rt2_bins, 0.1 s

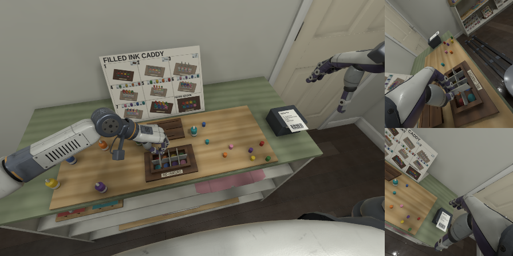R 386 -432 1146, 0 0 -100, 100 0 0, 96, tips 15 -12 123, 21 106 124, 4 106 125, -13 107 122, -28 104 102. L 461 35 887, -1 -5 -100, -7 100 -5, 0, tips 15 -39 124, 23 -52 126, 6 -54 125, -10 -43 56, -22 -42 51. Base. Camera 122 -16 1449, 59 -13 -80, -22 -98 0

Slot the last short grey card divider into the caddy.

0 128 128 128 128 128 128 0 128 128 128 128 128 128 128 128 128 128 128 128 128 128 128 128 128 128 128 128 128 255 128 128 128 128 128 128 128 128 128 128 128 128 128 128 128 128 128 128
